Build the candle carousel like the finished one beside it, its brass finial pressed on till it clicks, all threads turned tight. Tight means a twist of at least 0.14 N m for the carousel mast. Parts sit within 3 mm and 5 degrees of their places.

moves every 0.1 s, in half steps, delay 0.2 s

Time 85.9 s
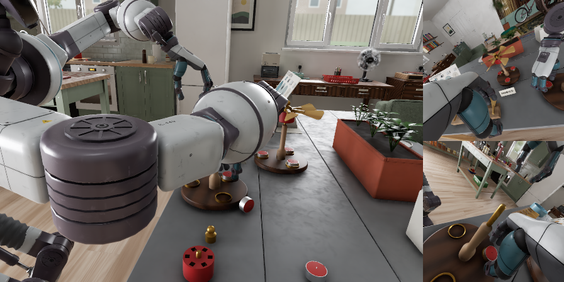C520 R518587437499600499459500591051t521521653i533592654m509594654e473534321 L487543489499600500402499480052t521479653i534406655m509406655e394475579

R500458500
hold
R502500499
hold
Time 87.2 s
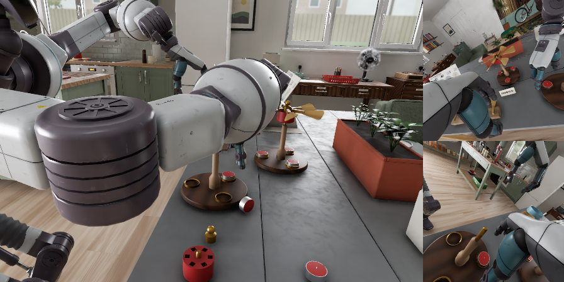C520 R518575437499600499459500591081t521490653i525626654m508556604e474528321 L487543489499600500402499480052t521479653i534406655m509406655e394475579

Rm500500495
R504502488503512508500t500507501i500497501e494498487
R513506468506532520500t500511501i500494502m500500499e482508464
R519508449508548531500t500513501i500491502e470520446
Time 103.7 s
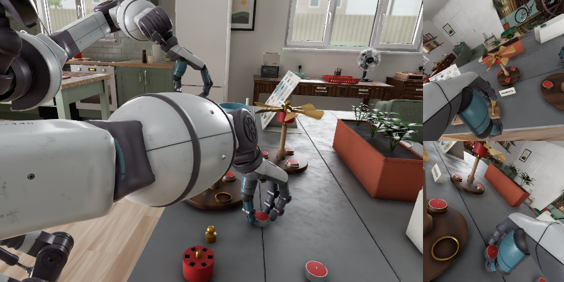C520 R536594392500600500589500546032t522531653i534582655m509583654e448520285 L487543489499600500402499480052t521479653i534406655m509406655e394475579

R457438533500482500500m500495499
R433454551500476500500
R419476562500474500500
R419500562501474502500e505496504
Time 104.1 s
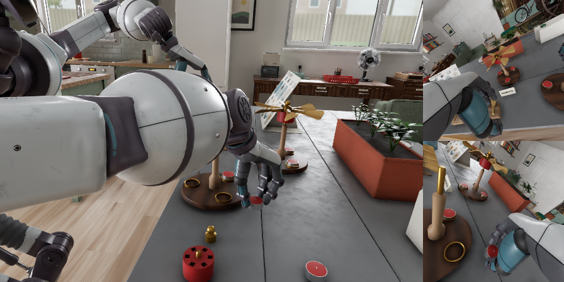C520 R530584396500600500585500553030t522532653i534582654m509583654e447517284 L487543489499600500402499480052t521479653i534406655m509406655e394475579

R432520554501478502500e508500509
R453526538501484502500
R477514520
hold
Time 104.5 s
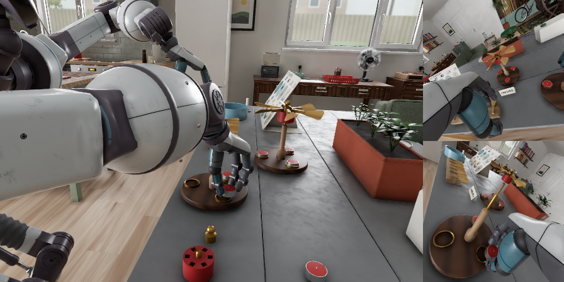C520 R515584407500600500575500566030t522532653i534582654m509583654e447516285 L487543489499600500402499480052t521479653i534406655m509406655e394475579

R502500499
hold
hold
R500504500499500498500
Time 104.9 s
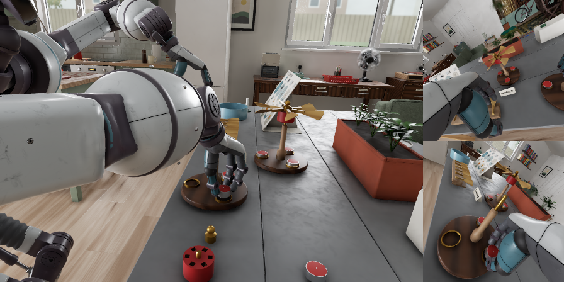C520 R513586409500600501574500567030t522532653i534582654m509583654e448517286 L487543489499600500402499480052t521479653i534406655m509406655e394474579

R502508499
R502512499499500498500
R502514499
R498514501
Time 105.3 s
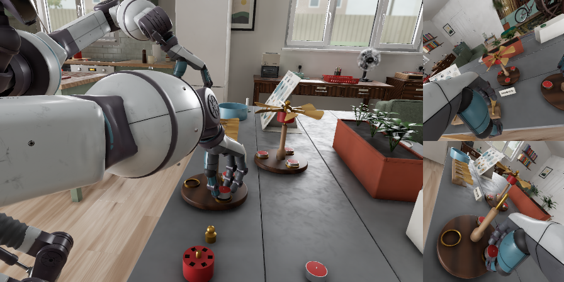C520 R513587409500600500574499567030t522532653i534582654m509583654e448517286 L487543489499600500402499480052t521479653i534406655m509406655e394474579

R500512500
R500506500
hold
Rt502511498m500495498
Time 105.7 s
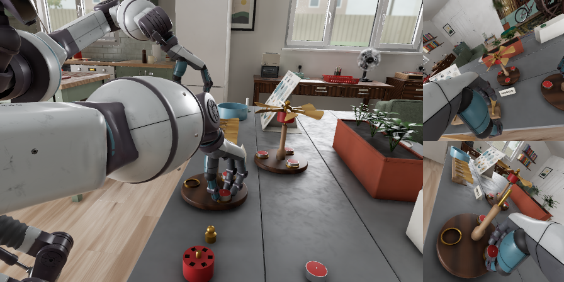C520 R513589409501600500574499567030t522532653i534582654m509583654e448518286 L487543489499600500402499480052t521479653i534406655m509406655e394474579

hold
hold
R500502500
hold
R498502501
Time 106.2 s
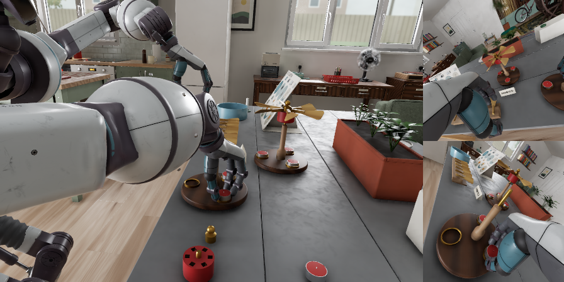C520 R513589409501600500574499567030t522532653i534582654m509582654e448518286 L487543489499600500402499480052t521479653i534406655m509406655e394474579

R498504501
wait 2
Rt501509498i500496499m500496499
Rt500503500i500498500m500499500
R499502498t500499500i500501500m500501500
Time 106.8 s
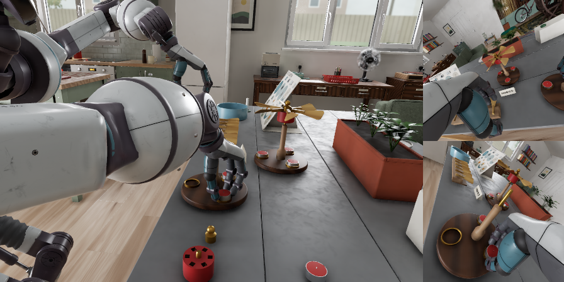C520 R513589409501600500574499567030t522531653i534582654m509582653e448518286 L487543489499600500402499480052t521479653i534406655m509406655e394474579

hold
Rt500499500i500501500m500501500
Ri500501500m500502500
R500500500t500497500i500503500m500504500
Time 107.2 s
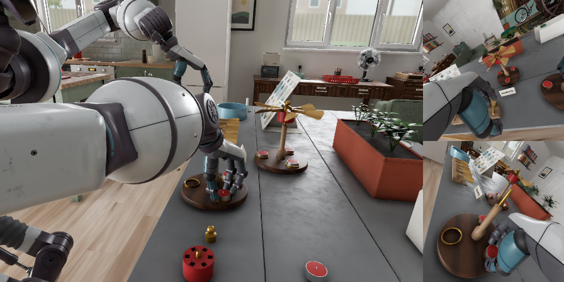C520 R513589409501600500574499567033t522530653i534583654m509583653e448518286 L487543489499600500402499480052t521479653i534406655m509406655e394474579

R500496500t500493500i500508500m500509501
R501478502t500491500i500511500m500514501
R503456498t499492500i500511500
R514446481500504500500m500506501e488476489
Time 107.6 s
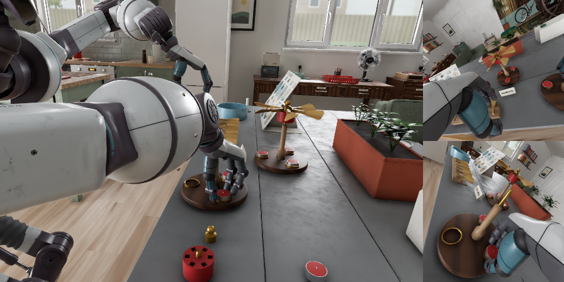C520 R513589409501600500574499567043t522525653i534588655m509589654e448518286 L487543489499600500402499480052t521479653i534406655m509406655e394474579

R529452457500508500500e480478484
R552474426500512500500e469488475
R569494405500516500500 Le502494499
R577514390501520502500
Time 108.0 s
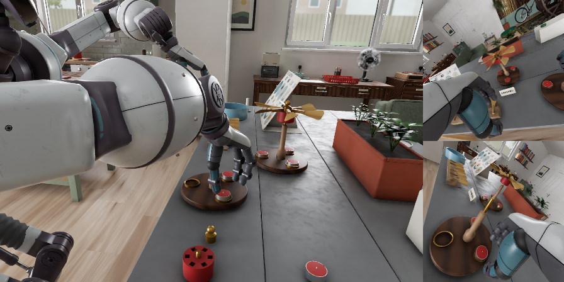C520 R517579403501600500576499565058t521519654i534597655m509598655e446515284 L487543489499600500402499480052t521479653i534406655m509406655e394475579

R578518389501520502500e473514477
R579510391500520500500e475502480
R577510390499518498500e481500486
R577510390499518498500
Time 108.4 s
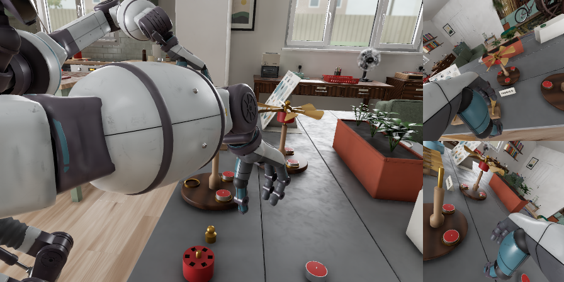C520 R533581382500600501584500554058t521519654i534597654m509598655e439516278 L487543489499600500402499480052t521479653i534406655m509406655e394474579

R575516392500520500500
R569526400498518501500
R558530417498514501500e504508502
R535522451499508498500
